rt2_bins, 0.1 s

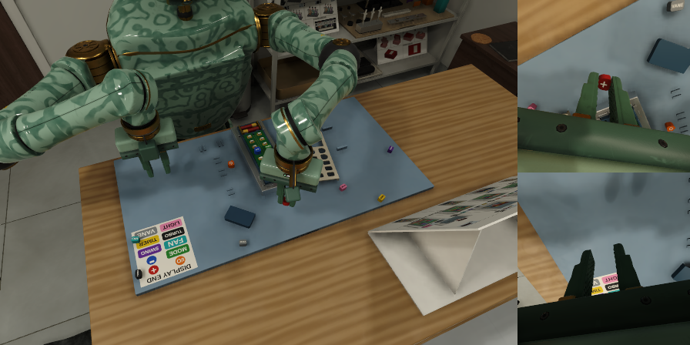R 467 -180 893, 0 0 -100, 13 99 0, 26. L 648 48 878, 0 -1 -100, -67 -74 0, 15. Base. Camera 989 -180 1468, -57 27 -78, 42 91 0

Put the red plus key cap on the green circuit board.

0 128 128 128 128 128 128 195 122 128 130 129 128 100 237 128 128 128
